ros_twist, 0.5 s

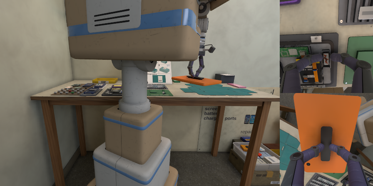R 333 -166 939, 0 0 -100, -87 50 0, 10, tips 0 -13 144, 0 14 145. L 355 192 815, 0 0 -100, 50 -86 0, 15, tips 0 17 130, 0 -15 130. Base. Camera -453 -287 1029, 84 48 -25, 50 -87 1

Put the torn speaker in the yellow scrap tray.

right_twist: {linear: {x: 0.000, y: 0.000, z: 0.000}, angular: {x: 0.00, y: 0.00, z: 0.00}}
right_gripper: {position: 0.000}
right_thumb: {thumb_x: 0.000, thumb_y: 0.000, thumb_z: 0.000}
right_index: {index_x: 0.000, index_y: 0.000, index_z: 0.000}
left_twist: {linear: {x: 0.000, y: -0.001, z: -0.003}, angular: {x: 0.00, y: 0.00, z: 0.00}}
left_gripper: {position: 0.005}
left_thumb: {thumb_x: 0.000, thumb_y: -0.010, thumb_z: 0.000}
left_index: {index_x: 0.000, index_y: 0.011, index_z: 0.000}
cmd_vel: {linear: {x: 0.000, y: 0.000}, angular: {z: 0.000}}
